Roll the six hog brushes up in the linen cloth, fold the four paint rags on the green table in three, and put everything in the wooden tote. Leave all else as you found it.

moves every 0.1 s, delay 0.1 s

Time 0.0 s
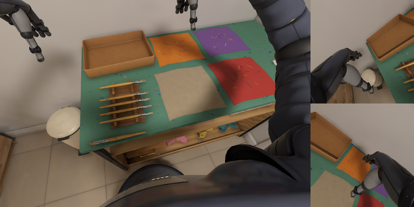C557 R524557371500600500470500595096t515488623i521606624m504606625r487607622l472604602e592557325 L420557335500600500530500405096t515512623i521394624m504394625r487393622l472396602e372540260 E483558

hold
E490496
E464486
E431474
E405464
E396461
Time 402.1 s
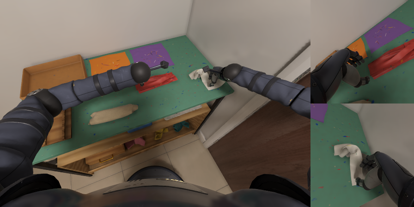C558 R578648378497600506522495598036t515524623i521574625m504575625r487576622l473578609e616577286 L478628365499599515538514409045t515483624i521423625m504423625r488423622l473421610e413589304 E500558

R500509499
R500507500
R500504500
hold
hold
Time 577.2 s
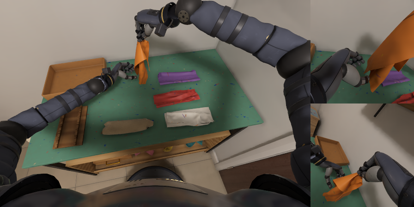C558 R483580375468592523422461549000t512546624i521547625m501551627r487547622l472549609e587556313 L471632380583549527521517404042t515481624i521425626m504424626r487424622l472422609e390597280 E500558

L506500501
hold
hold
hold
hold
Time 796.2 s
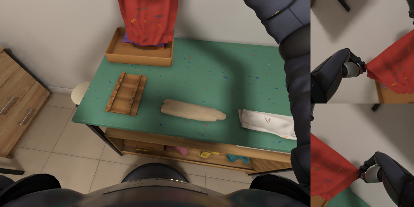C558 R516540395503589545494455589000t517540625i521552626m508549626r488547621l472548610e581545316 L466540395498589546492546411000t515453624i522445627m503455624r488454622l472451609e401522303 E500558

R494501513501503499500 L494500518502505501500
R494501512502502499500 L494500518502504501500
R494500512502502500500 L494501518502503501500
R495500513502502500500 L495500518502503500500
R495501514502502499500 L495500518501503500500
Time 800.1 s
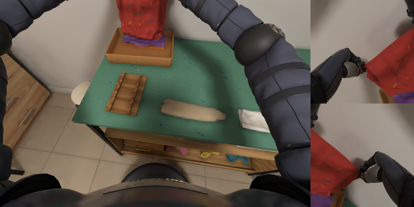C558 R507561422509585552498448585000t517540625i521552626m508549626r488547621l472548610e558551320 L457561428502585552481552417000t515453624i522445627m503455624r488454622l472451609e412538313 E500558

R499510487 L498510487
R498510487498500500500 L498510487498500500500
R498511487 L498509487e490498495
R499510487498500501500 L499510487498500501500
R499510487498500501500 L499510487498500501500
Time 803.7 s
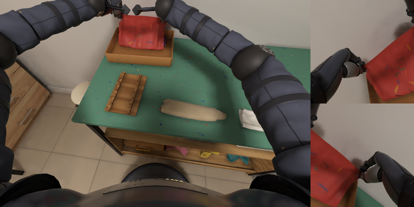C558 R507583418508588547499453588000t517540625i521552626m508549626r488547621l472548610e562563319 L456583424501588548480547414000t515453624i522445627m503455624r488454622l472451609e408547312 E500558

R502510513502500499500 L502509513503500499500
R501509512502500500500 L501509513
R502508512502500500500 L501508512502500500500
R501507510502500500500 L501507510
R502506508502500500500 L501506509502499500500
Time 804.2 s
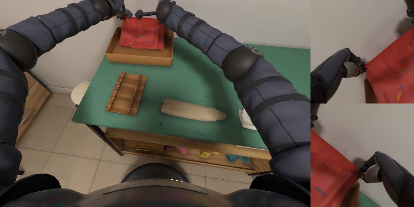C558 R508588426509586550498450586000t517540625i521552626m508549626r488547621l472548610e556564319 L457588432502586551480550416000t515453624i522445627m503455624r488454622l472451609e416551315 E500558

R501505507502500500500 L501505507
R501504506 L501504505501500500500
L500502503
R500500500
hold
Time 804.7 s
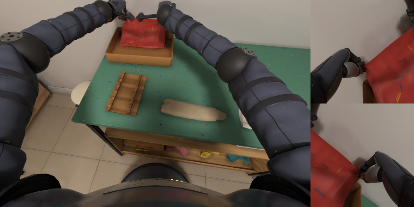C558 R508591430509585552499448585000t517540625i521552626m508549626r488547621l472548610e553565319 L458591435502585553481552417000t515453624i522445627m503455624r488454622l472451609e421554317 E500558

hold
hold
R500503499 L500503498
R500507497498500500500 L500507497498500500500
R500510494497500500500e503500501 L499510495497500500500
R499511493497500500500 L499511493497500500500
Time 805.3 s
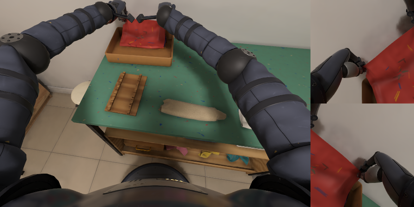C558 R508592429509586551499449586000t517540625i521552626m508549626r488547621l472548610e553565319 L458592435502586552481551416000t515453624i522445627m503455624r488454622l472451609e420554317 E500558

R499510491497500501500 L498511490496500500500
R499510489496500501500 L498510489496500501500
R499509488496500500500 L499509488496500501500
R499509488496500500500 L499509487496500500500
R499508488496500501500 L499508487496500500500
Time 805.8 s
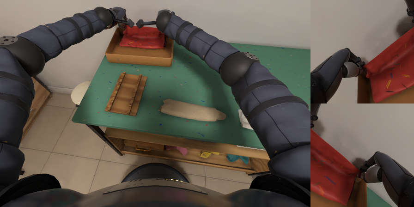C558 R507598425508588546499454589000t517540625i521552626m508549626r488547621l472548610e556568318 L457598430501588547480546413000t515453624i522445627m503455624r488454622l472451609e416555315 E500558

R498508487496500501500 L498508488496500500500e491496497
R498509487496500500500 L498508488496500500500
R499508488496500500500 L498507487496500501500
R499507488496500500500 L499507487497501501500
R498507488497500500500 L499507488497500500500
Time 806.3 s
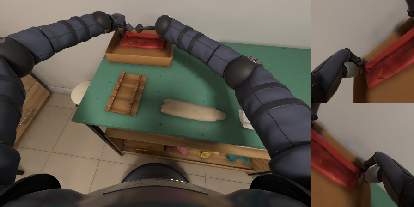C558 R507603417508592539499461592000t517540625i521552626m508549626r488547621l472548610e560570317 L456603422500592539480539410000t515453624i522445627m503455624r488454622l472451609e410554313 E500558

R499506489497500500500 L498506489497500500500
R500505491 L499505491497500500500
R499504493498500501500 L499504493498500500500
R499503494 L500503494
L499501497499500500500
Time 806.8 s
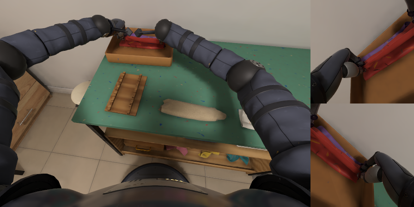C558 R506607411507594534500466594000t517540625i521552626m508549626r488547621l472548610e563573316 L456606417500594535480534408000t515453624i522445627m503455624r488454622l472451609e407555311 E500558

hold
L500500500
hold
L500500499
R500501498501500499500 L500500498501500500500
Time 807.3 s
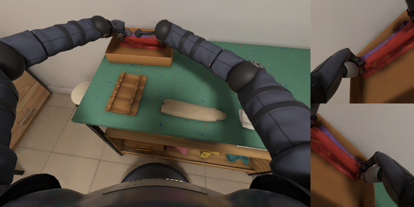C558 R506607410507594534500466594000t517540625i521552626m508549626r488547621l472548610e563573316 L455607416500594534480534408000t515453624i522445627m503455624r488454622l472451609e406555311 E500558

R500501496503500499500 L500501496503500500500
R499502495504500500500 L499503495504500500500
R499503494504500500500 L499502494504500499500
R500503494504500500500 L499502495504500499500
R500502495504500500500e505501499 L499502495504500500500
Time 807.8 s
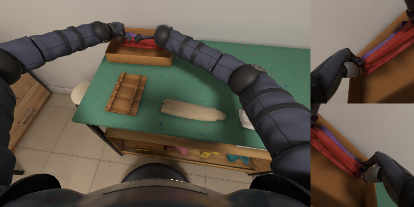C558 R506608408507592539499460592000t517540625i521552626m508549626r488547621l472548610e565575315 L455608414501592540480539410000t515453624i522445627m503455624r488454622l472451609e403557309 E500558

R500502496503500499500 L500501496503500500500
R500501497502500499500 L500501497502500499500
hold
L500500500501500500500
hold
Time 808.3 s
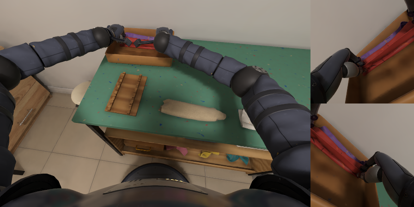C558 R505609407508590543499457590000t517540625i521552626m508549626r488547621l472548610e567576315 L455609412501590544480543412000t515453624i522445627m503455624r488454622l472451609e400560308 E500558

L500500499
hold
Rl500501500 Lt504469484i496525489r500499500
R500499499t501525488i500491496m496495496r499505501l499505500 L500499499t503480491i498517493m501501498r499494500l499495500
R500499498t499503497i500504499m497507499r500510500l499514501 Lt501503498i498500498m501488501r499488501l499486501
R500498498t498487499i500512500m498517499r499519501l499522501 L500499498t500517500i498489499m500480501r499480500l500479501
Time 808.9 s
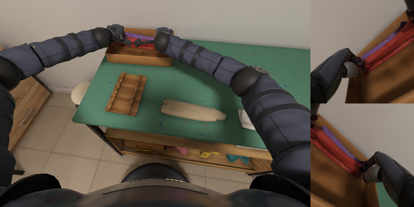C558 R505609407508590543499457590000t517540625i521553626m507549626r488547622l472550609e567576315 L455609412501590544480543412000t515453624i524445627m503454624r487452622l472451609e400561307 E500558

R500499497t498484500i499515499m499514500r500515500l501516500 L500499497t500518500i496486498m500479502r500484500l501485500
R499499497t499483501m499514500r500508499 L500498497t500524500i498486498m502483500r501490499l501493499
R499499498t500493500i500506499m499506500r500505499l501503499 Lt500511500i499494499m501494500r501496500l501497499
R500498498i500501500 L499498498t500505500i500499500
R500498498t500501500 Lt500499501r500499500
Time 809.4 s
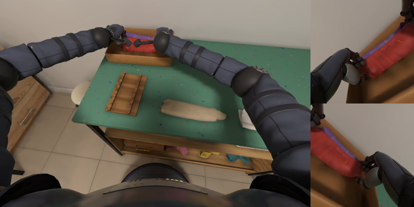C558 R505608406508590543499457590028t515525624i521568625m504567625r487565621l472569610e568576315 L455608411501590544480543412030t515475624i521430624m504430625r487433622l472432610e399560307 E500558

R500499498 L500499498
R499498497 L500498497m500501500
R499493494499500500500 L499492494499500500500
R499486492498500500500 L499486492498500500500
R499482491498500500500 L499483491497500500500e494483498
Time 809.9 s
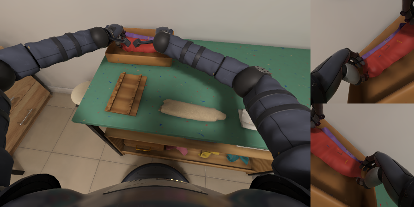C558 R505607404508590543499457590027t515526624i521568625m504568625r487568621l472571609e568576314 L455607410501590544480543412028t515474625i521432625m504432625r487432622l472430609e398559306 E500558

R500481493497500501500 L499482492497500501500
R500481495496500501500 L500480495496500501500
R499481496496500500500 L500481496495500500500
R499480496495500500500 L500480496495501500500
R500480496495500501500e499485504 L499480496495501501500
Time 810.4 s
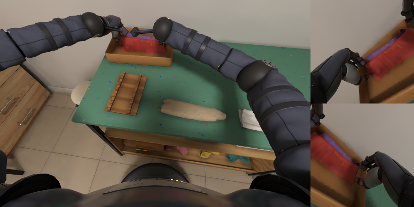C558 R505596400507593537499463593027t515526624i521568625m504568625r487568621l472571609e569571316 L454596405501593538480537409027t515474625i521432625m504432625r487432622l472430609e395550305 E500558

R500481497495500501500 L500481497495500501500
R500482497495500500500 L501482497495500501500
R499484498495500500500 L500484498495500500500
R499486499495500501500 L499486499496500500500
R500489499496500501500 L499489499496500501500
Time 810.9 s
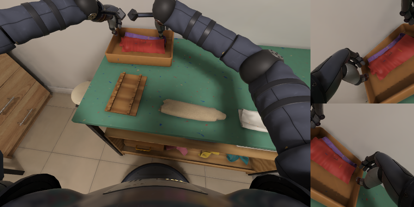C558 R504587398507595529500471596027t515526624i521568625m504568625r487568621l472571609e568564318 L454587403500596530479529407027t515474625i521432625m504432625r487432622l472430609e396543305 E500558

R500491499497500500500 L500491499497500501500
R500495499 L501494500
hold
L500500500
hold
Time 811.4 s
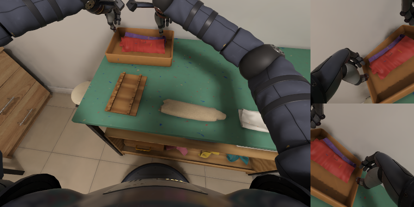C558 R504583397506597524500476597027t515526624i521568625m504568625r487568621l472571609e567562318 L454583403499597525479524405027t515474625i521432625m504432625r487432622l472430609e397541306 E500558

R500500501
R498503505502499501500 L502503504501501498500e501499500
R496506509504498503500 L504506509503502496500
R494510513505498504500 L506510512504503496500
R493512515506498504500 L507512514505503495500
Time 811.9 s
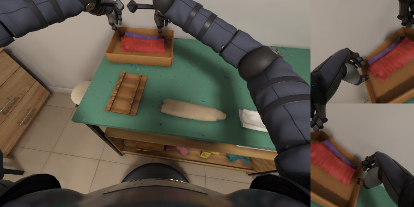C558 R503584401503596527499473596027t515526624i521568625m504568625r487568621l472571609e567563318 L455584406503596527478527406027t515474625i521432625m504432625r487432622l472430609e398541306 E500558

R492515516506498504500 L507514515505503494500
R493515517507498504500 L507516516505503495500
R495517516507498503500e497509498 L507517516506503496500
R497518516507498502500 L505517516507502496500
R499519516507499501500 L503518516507501497500
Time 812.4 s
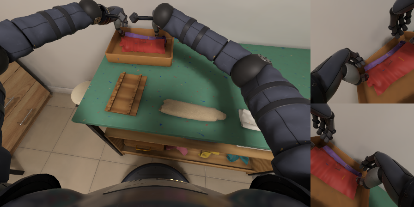C558 R499593410496592539497461592027t515526624i521568625m504568625r487568621l472571609e564569317 L459593415513592536475538411027t515474625i521432625m504432625r487432622l472430609e402549309 E500558

R500519515507499500500 L503519515506501498500
R501519513506500500500 L502519514506500499500
R502518512506500500500 L502519512506500499500
R502516510505500499500 L501517509505500500500
R501515507503500499500 L501515507503500500500
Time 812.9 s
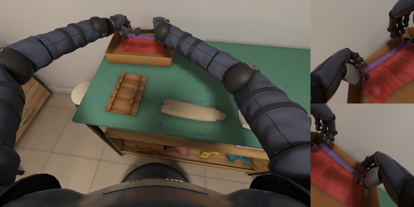C558 R499603418495587549496451587027t515526624i521568625m504568625r487568621l472571609e561575316 L461603423516587546476549416027t515474625i521432625m504432625r487432622l472430609e407560311 E500558

R500513505 L500513506
R501511503 L500511504
R501508502 L500508502
R500505501 L501505501
R500502500 L500502501
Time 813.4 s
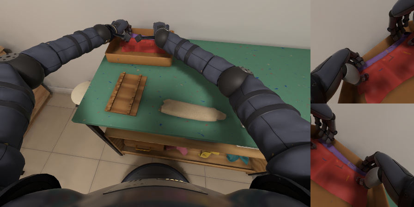C558 R500609421496586550496450586027t515526624i521568625m504568625r487568621l472571609e558577315 L461609425516586548476550417027t515474625i521432625m504432625r487432622l472430609e411564312 E500558

L500501500
hold
R500500500
hold
R500500501 L500500501
R500501503 L500501502
R500501504 L501501504501500500500
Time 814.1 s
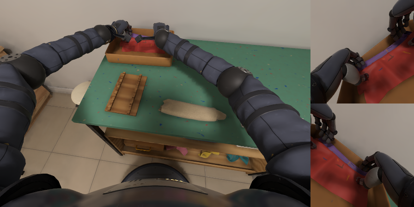C558 R500610421496586550496450586027t515526624i521568625m504568625r487568621l472571609e557578315 L461610426516586548476550417027t515474625i521432625m504432625r487432622l472430609e412565313 E500558

R501500504 L500500505t499501499
R501499504 L500500504
R501499504 L501499504
R500500503 L501500504
R500500503 L501500504t500500501
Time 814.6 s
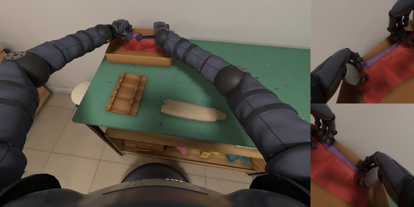C558 R500610423496586550496450586027t515526624i521568625m504568625r487568621l472571609e555577316 L462610428516586548476551417028t515475624i521432625m504432625r487432622l472430609e415564314 E500558

R501500503 L500500503
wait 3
R500500500
hold
L500499500
R500499501 L500498501
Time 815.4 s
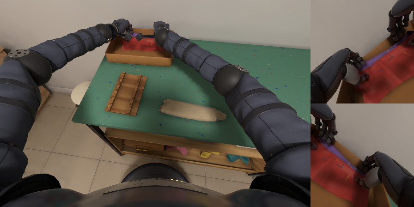C558 R500610424496586550496450586027t515526624i521568625m504568625r487568621l472571609e554576316 L462610429516586548476551417028t515475625i521432625m504432625r487432622l472430609e416563314 E500558

R500499502 L500498501
R501499503 L500498502
R501499503 L500499502
R500499502 L501499502
R500500502 L501500503
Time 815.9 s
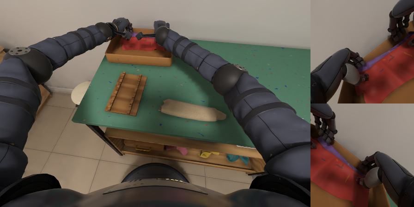C558 R500610425496586550496450586027t515526624i521568625m504568625r487568621l472571609e553576316 L462609430516586548476551417028t515475625i521432625m504432625r487432622l472430609e417562315 E500558

L500499503
R500499501 L500499503
R500499501 L500499503e507493504
L501500502
hold
